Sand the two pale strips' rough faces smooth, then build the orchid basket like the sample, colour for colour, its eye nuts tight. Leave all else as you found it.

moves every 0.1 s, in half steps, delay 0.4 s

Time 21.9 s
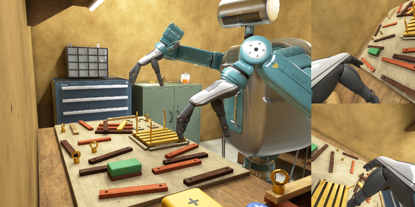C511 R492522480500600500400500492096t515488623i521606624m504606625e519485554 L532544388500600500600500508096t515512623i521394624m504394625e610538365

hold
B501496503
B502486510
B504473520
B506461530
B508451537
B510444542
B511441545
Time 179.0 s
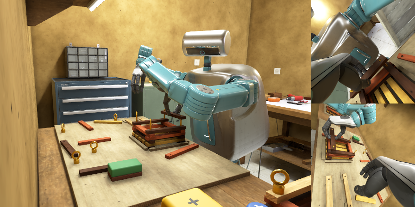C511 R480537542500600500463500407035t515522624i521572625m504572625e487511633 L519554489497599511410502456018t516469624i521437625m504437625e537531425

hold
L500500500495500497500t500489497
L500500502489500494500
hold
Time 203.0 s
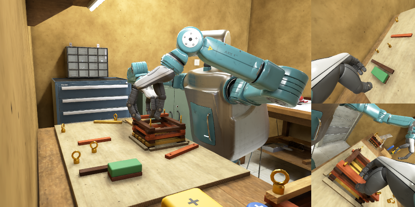C511 R496558496499600498546499411022t514528624i521565625m504565625e471521587 L496537403500600500599500514036t515479624i521428625m504428626e587516403

R500470500500502500500t501496500i500504500m500503500 L514486521500512500500
R499444506500510500500 L529480543500520500500
R492420525500528500500 L547488568500530500500
R483412551502542498500e513436560 L558500589500538498500
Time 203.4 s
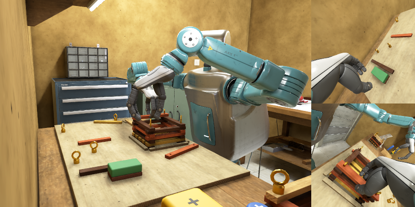C511 R496557496499600498546499411029t514525624i521569625m504570625e471521587 L496537403500600500599500513036t515479624i521428625m504428626e587516403

R472426582502550498500 L566514599500542498500
R463448602502554498500 L570524601500542500500
R459468614500554498500 L568538601500544498500
R458482616500552498500e540496617 L563554594502544498500
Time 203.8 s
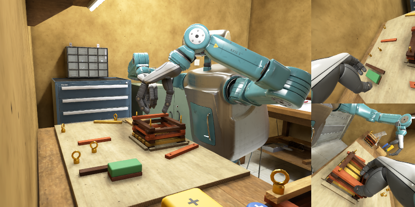C511 R495544500499600498533499406036t515522624i521572625m504572625e472515589 L504534414499600500600501496034t516478624i521429625m504429626e591517403

R459492610502550498500e544502608 L556576582502544498500
R466502599502546498500e544510590 L547592568502544498500
R473514574502536500500 L532600548502542498500
R481520547502524500500 L520598531502538498500
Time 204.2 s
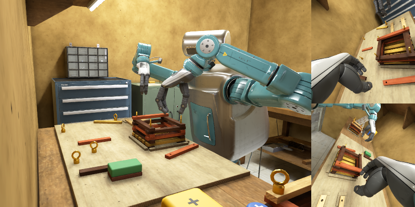C511 R487534522499600499495499400036t515522624i521572625m504572625e477508611 L518540435500600499594500465034t516478624i521429625m504429625e600521403

R491514521 L511582515500530500500
L505558505500520500500
R500500498500500500500 L502528502
hold
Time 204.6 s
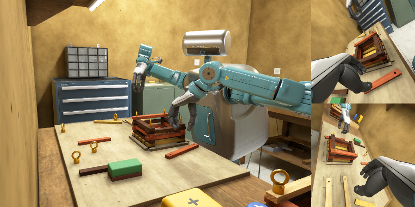C511 R481535540500600499465499406036t515522624i521572625m504572625e486510631 L526559448500600500579500438034t516478624i521429625m504429626e608525404

hold
L498516498
L498534498
R500500500 L498540498
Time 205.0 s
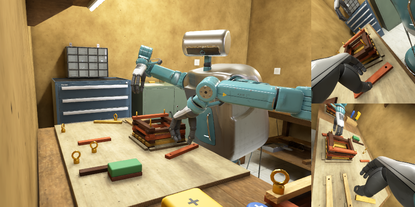C511 R480537542500600500462500407036t515522624i521572625m504572625e487511633 L527570449500600500571500429034t516478624i521429625m504429626e608527404

L500536498t500498500i500502500m500503500
L500522498t500492500i500508500m500509500
L500510500t500489500i500511500m500512500
Lt499489500i500510500m500506500
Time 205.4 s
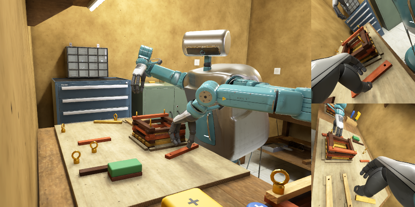C511 R480537542500600500463500407036t515522624i521572625m504572625e487511633 L527574449500600500571500429034t516478624i521429625m504429626e608528404

L500502500t500501500i500505500m500501499
Lt500496499i500502499m501503499
L500504500t501490497i500505498m501505498
L500502500t501485495i499507497m500506498
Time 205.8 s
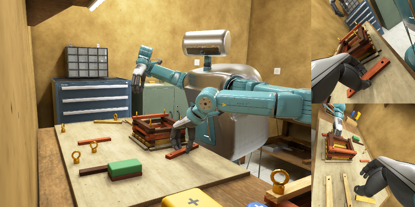C511 R480536542500600500463500407036t515522624i521572625m504572625e487511633 L527578449500600500571500429019t516471625i521437626m504437626e609529404

Lm500505498
L500498500t501485495i499509497m500506498
L500480500500502500500
L500456500500504500500t501485496
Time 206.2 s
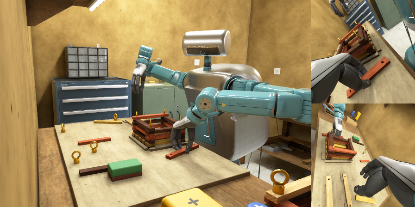C511 R480537542500600500463500407036t515522624i521572625m504572625e487511633 L527578449500600500571500429018t515471625i521438625m504438625e609529404

L497428503500508500500
L492410507500514500500
Re498500500 L486400515500520500500e455470492
L478396526500522500500e436460492
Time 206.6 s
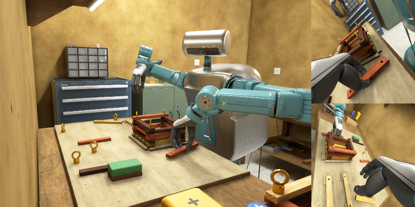C511 R480537542500600500463500407036t515522624i521572625m504572625e487511633 L527576449500600500570500429017t515470624i520438625m504438626e609529404

Re498502500 L461406545500522500500e415454496
L450428559500520500500e402454501
Re502494500 L447460562500518500500e404464508
L453488555500516500500e422474511
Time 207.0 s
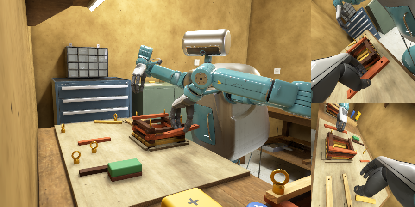C511 R480536542500600500463500407036t515522624i521572625m504572625e487511633 L525556451500600500562500421017t515470624i520438625m504438626e603525403

L469512536502510500500
L486524515502504500500
L497520503
L500508500
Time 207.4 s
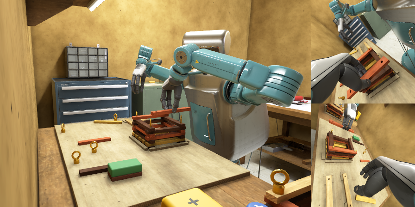C511 R480537542500600500463500407036t515522624i521572625m504572625e487511633 L515544463500600499550499413017t515470624i520438625m504438626e584516403

hold
hold
L500504498501504504500
L500508500503508507500
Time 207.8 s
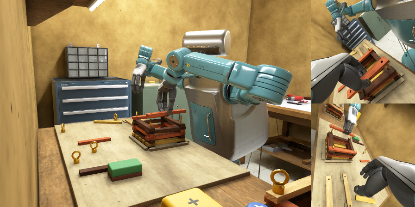C511 R480537542500600500463500407036t515522624i521572625m504572625e487511633 L512547466500600500547500412017t515470624i520438625m504438626e578515404

L500510500
L500508500
L500510500
L500512500
